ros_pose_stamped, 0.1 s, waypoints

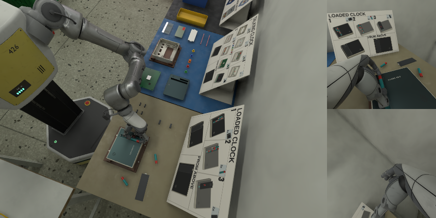R 484 -343 1196, 80 59 -14, 58 -81 -6, 104, tips 9 -10 133, 25 112 135, 7 113 135, -11 113 131. L 578 20 830, 11 -49 -87, -98 -18 -2, 25, tips 15 -22 122, 17 -78 123, 7 -49 68, -11 -46 61. Camera 733 -98 1585, -14 39 -91, 88 46 7
right_pose: {position: {x: 0.4841, y: -0.3426, z: 1.1959}, orientation: {x: -0.724, y: -0.213, z: -0.616, w: 0.224}}
right_gripper: {position: 0.1037}
right_thumb: {thumb_x: 0.0088, thumb_y: -0.0099, thumb_z: 0.1331}
right_index: {index_x: 0.0249, index_y: 0.1122, index_z: 0.1349}
right_middle: {middle_x: 0.0065, middle_y: 0.1127, middle_z: 0.1354}
right_ring: {ring_x: -0.0114, ring_y: 0.1131, ring_z: 0.1314}
left_pose: {position: {x: 0.5785, y: 0.0195, z: 0.8299}, orientation: {x: 0.741, y: -0.620, z: 0.204, w: 0.158}}
left_gripper: {position: 0.0253}
left_thumb: {thumb_x: 0.0149, thumb_y: -0.0215, thumb_z: 0.1219}
left_index: {index_x: 0.0170, index_y: -0.0776, index_z: 0.1232}
left_middle: {middle_x: 0.0066, middle_y: -0.0485, middle_z: 0.0679}
left_ring: {ring_x: -0.0107, ring_y: -0.0463, ring_z: 0.0606}

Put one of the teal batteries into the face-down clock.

right_pose: {position: {x: 0.4840, y: -0.3423, z: 1.1959}, orientation: {x: -0.724, y: -0.213, z: -0.617, w: 0.224}}
left_pose: {position: {x: 0.5783, y: 0.0196, z: 0.8295}, orientation: {x: 0.745, y: -0.614, z: 0.207, w: 0.158}}
left_gripper: {position: 0.0112}
left_thumb: {thumb_x: 0.0159, thumb_y: -0.0277, thumb_z: 0.1215}
left_index: {index_x: 0.0173, index_y: -0.0723, index_z: 0.1221}
left_middle: {middle_x: 0.0066, middle_y: -0.0486, middle_z: 0.0678}
left_ring: {ring_x: -0.0106, ring_y: -0.0455, ring_z: 0.0613}
